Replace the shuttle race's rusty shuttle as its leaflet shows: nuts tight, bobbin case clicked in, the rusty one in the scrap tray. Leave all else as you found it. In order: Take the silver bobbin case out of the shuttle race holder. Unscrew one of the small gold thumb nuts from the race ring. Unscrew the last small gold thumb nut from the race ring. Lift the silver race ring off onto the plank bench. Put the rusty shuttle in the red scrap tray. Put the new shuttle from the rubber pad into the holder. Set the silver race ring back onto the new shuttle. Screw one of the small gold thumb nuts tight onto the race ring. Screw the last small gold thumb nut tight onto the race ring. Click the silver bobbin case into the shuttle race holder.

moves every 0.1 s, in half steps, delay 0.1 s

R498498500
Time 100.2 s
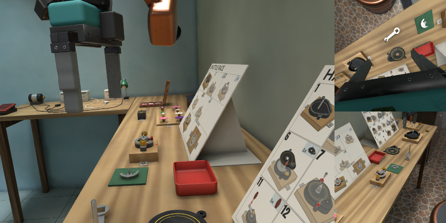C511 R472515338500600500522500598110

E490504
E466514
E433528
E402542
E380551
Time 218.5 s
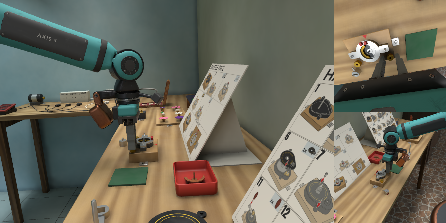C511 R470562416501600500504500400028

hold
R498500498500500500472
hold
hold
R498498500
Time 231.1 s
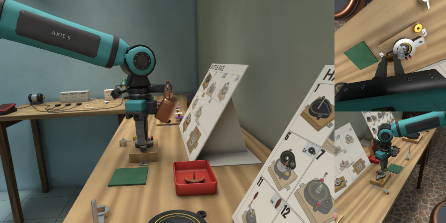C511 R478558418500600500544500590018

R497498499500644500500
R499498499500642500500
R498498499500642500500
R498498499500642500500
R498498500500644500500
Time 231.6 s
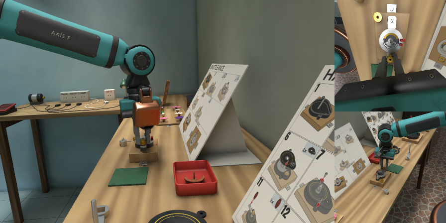C511 R478558418500600500599500511018

R498498498500642500500
R498498498500636500500
R497498499500598500500
hold
hold
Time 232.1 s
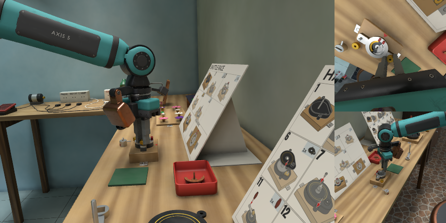C511 R478558418500600500571500430018

hold
R499498499500502500500
hold
hold
R499498499500500500510
R499498499500500500507
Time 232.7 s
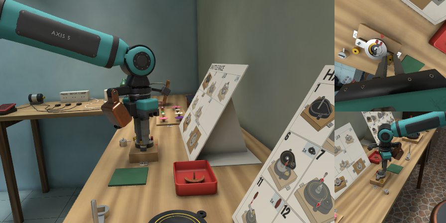C511 R478558418500600500567500426018

hold
hold
R499496499500476500500
R499496499500434500500
R499496499500394500500
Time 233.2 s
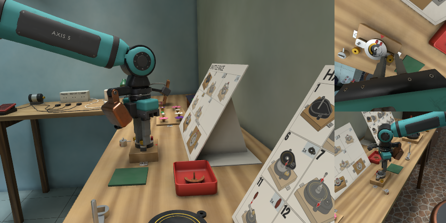C511 R478558418500600500572500431025

R497498500500370500500
R497498499500362500500
R497498499500358500500
R498496498500358500500
R498496498500356500500
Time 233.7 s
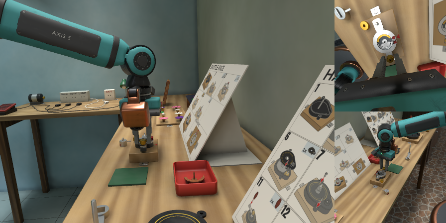C511 R478558418500600499599501514025

R498496500500358500500
R498498499500358500500
R498498499500358500500
R497498497501356502500
R496498498501356502500
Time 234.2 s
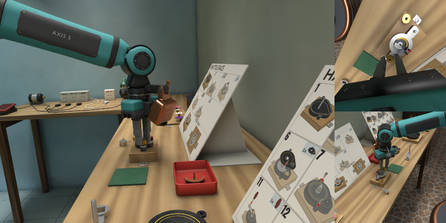C511 R478558418500600499541501591025

R497496499503356501500
R498496498502358500500
R498496498502358500500
R498498499500358500500
R498498499500358500500
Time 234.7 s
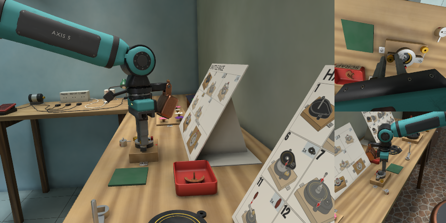C511 R478558418500600499444500583025

R498498499500358500500
R499496498501358502500
R497496499501358502500
R498498499501358502500
R498498498500356500500
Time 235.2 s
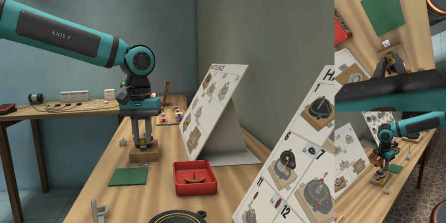C511 R478558418500600499400500497025

R498498498500356500500
R498496499500356500500
R498496499499358502500
R499496499499358501500
R499498498501358502500
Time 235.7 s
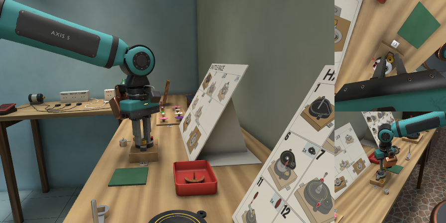C511 R478558418500600499450500414025

R497498499501382502500
R498498498500424500500
hold
hold
R498498500500498500475
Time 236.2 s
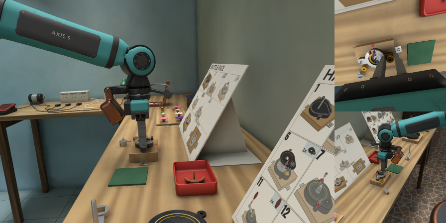C511 R478558418500600500510500401025

hold
R498496500500500500500
hold
R498496498500524500500
R498496498500566500500
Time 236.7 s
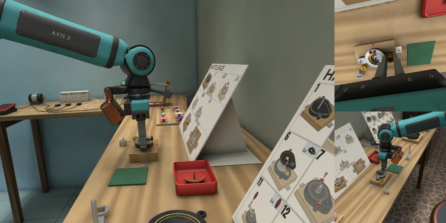C511 R478558418500600500510500401018

R498496498500608500500
R498498498500630500500
R498498498500638498500
R497498499499642498500
R499498498499642498500
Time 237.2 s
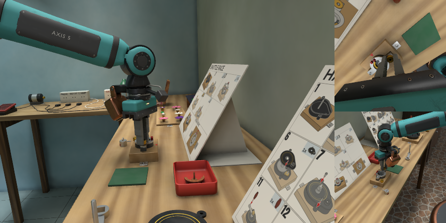C511 R478558418500600500438500422018

R499498499500642500500
R498498499501642498500
R498498499501644498500
R498498498500644498500
R498498498500642498500
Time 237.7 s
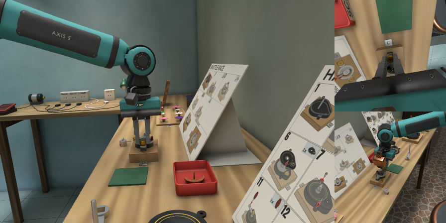C511 R478558418499600500401499511018

R498498498500642498500
R497498499499642498500
R499498498499642498500
R499498499499644499500
R498498499498644499500
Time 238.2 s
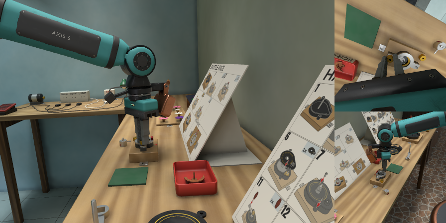C511 R478558418499600500456500590018

R499496497498644499500
R498496498498642500500
R498498498498642498500
R498498499498642499500
R497496499497642499500
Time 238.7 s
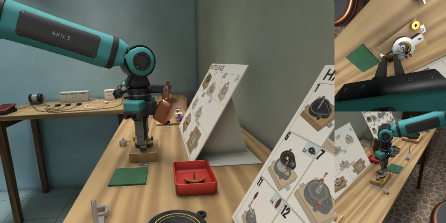C511 R478558418500600500553500585018

R499496498500642500500
R498498499500644500500
R498498499500644500500
R499496497500644500500
R498496498500642500500
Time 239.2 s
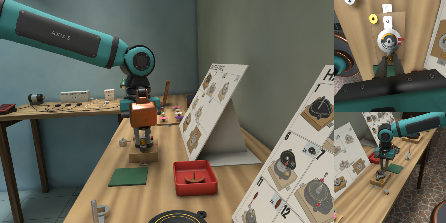C511 R478558418500600500600500500018

R498498498500642500500
R497498499500618500500
R497496499500576500500
hold
hold
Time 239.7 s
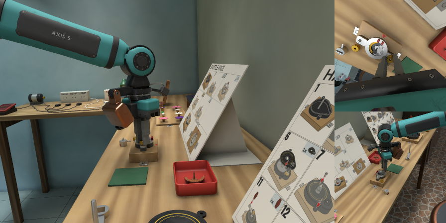C511 R478558418500600500569500428018

hold
hold
R499496499500500500510
R499496499500500500507
hold
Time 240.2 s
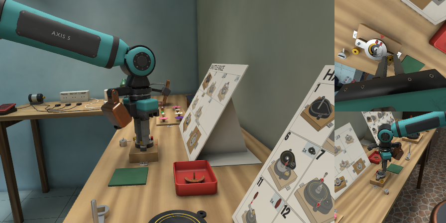C511 R478558418500600500567500426028

hold
R499498499500492500500
R497498497500456500500
R497498497500412500500
R499498499500380500500
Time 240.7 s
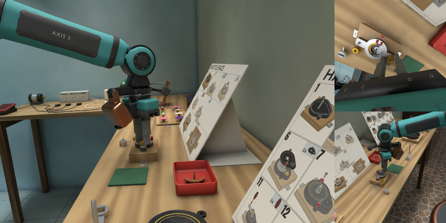C511 R478558418500600500576500435025

R497498500500364500500
R497498499500360500500
R498498499500358500500
R498496498500358500500
R498496500500356500500
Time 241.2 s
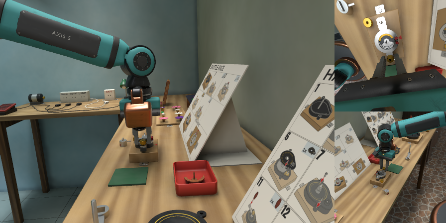C511 R478558418500600499597501524025

R498496499500356500500
R498498499500356500500
R499498499500358500500
R499498498501358502500
R497496499501358502500
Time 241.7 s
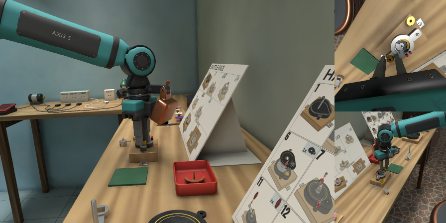C511 R478558418500600499531501595025

R498496498502358502500
R498496498502358500500
R498498498502358500500
R498498499500358500500
R498498499500356500500
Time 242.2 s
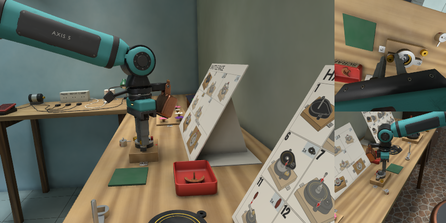C511 R478558418500600499436500577025

R499498499500356500500
R496496498501356502500
R497496499501358502500
R498496498500358502500
R498498498500358500500
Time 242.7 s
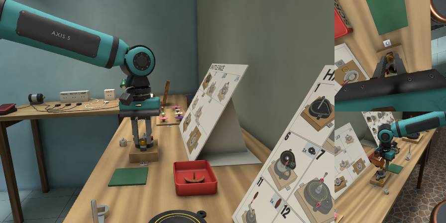C511 R478558418500600499401500487025

R499498498500358500500
R498498499500358500500
R498496499499358502500
R497498500500356503500
R497498499501364502500
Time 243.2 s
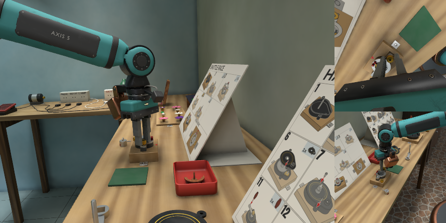C511 R478558418500600499458500409025

R497498499500402500500
R498496498500446500500
hold
R498496500500494500475
hold
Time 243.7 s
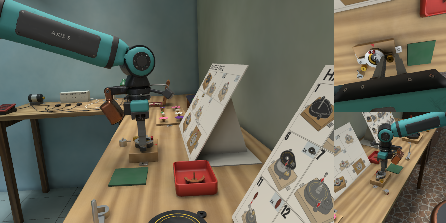C511 R478558418500600500510500401025

hold
R498498498
R498498498500508500500
R498498498500544500500
R498498498500588500500
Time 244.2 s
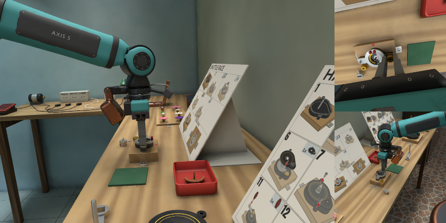C511 R478558418500600500508500400018

R498498498500622498500
R498498498500636498500
R499498498499640498500
R499498498499642498500
R499498498500642500500
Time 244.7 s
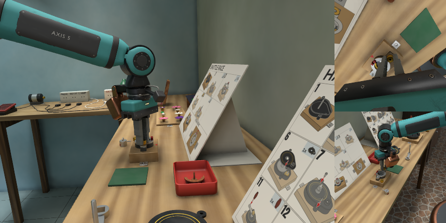C511 R478558418500600500430500428018

R498498499500642500500
R499498497499642497500
R499498498499644498500
R498498498500644498500
R498498498500642498500
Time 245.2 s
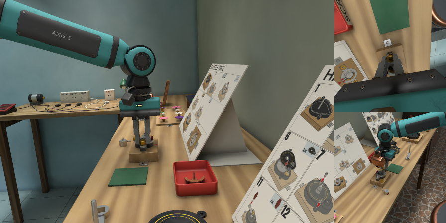C511 R478558418499600500402500521018

R497498499499642498500
R498498497499642498500
R497498497499642498500
R497498498498642499500
R496498498498644499500
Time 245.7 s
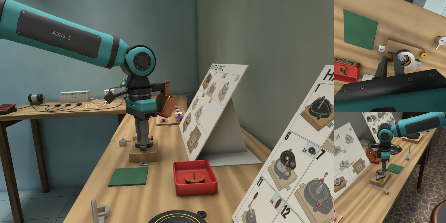C511 R478558418499600500465500594018

R497498497499644498500
R498498498498644498500
R498498498498642498500
R497498499498642501500
R497498499500642500500
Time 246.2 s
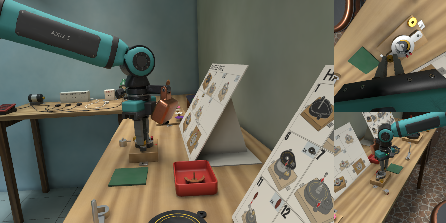C511 R478558418500600500561500579018

R499498499500642500500
R498498499500642500500
R498498499500644500500
R498498500500644500500
R498498498500642500500
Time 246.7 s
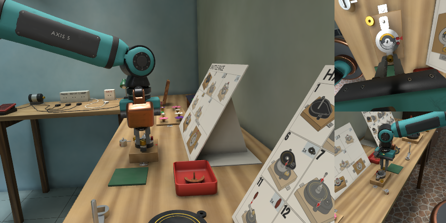C511 R478558418500600500600500490018

R498498498500634500500
R497498499500598500500
hold
R499498499500522500500
hold
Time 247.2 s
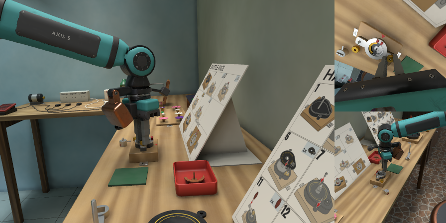C511 R478558418500600500568500427018

hold
hold
hold
R499498499500500500510
R499498499500500500507
hold
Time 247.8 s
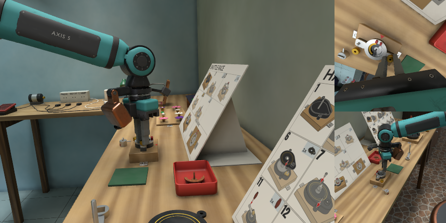C511 R478558418500600500567500426028

hold
R499496499500476500500
R499496499500432500500
R499498499500394500500
R497498500500370500500
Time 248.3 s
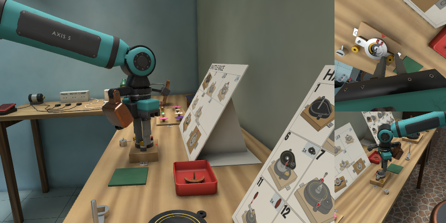C511 R478558418500600499581500441025

R497498499500362500500
R497496499500358500500
R498496498500358500500
R498496498500358500500
R496498499500358500500
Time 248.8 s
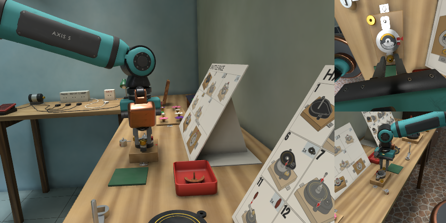C511 R478558418500600499594500534025

R496498498500356500500
R498498499502356501500
R499496498501356502500
R499496498500358500500
R497498499500358500500
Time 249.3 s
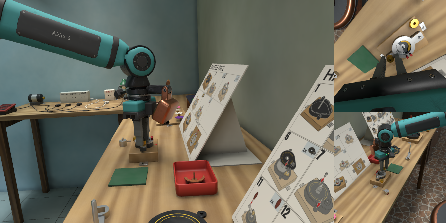C511 R478558418499600499521501598025

R498498498500358500500
R498498498500358500500
R498496499502358501500
R498496499502358501500
R498496499502356501500
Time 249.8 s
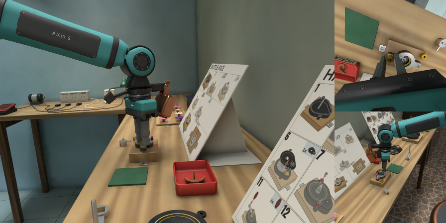C511 R478558418500600499429501570025

R499498498500356500500
R497498499500358500500
R498498499501358502500
R498496498500358502500
R498498498500358502500
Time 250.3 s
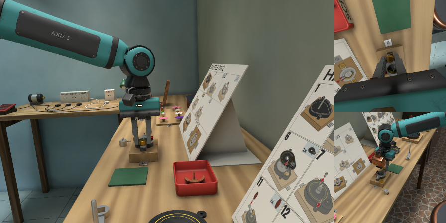C511 R478558418500600500403500477025

R498498499500358500500
R498498499500356500500
R499496499500356500500
R497496500500356500500
R497496499500382500500
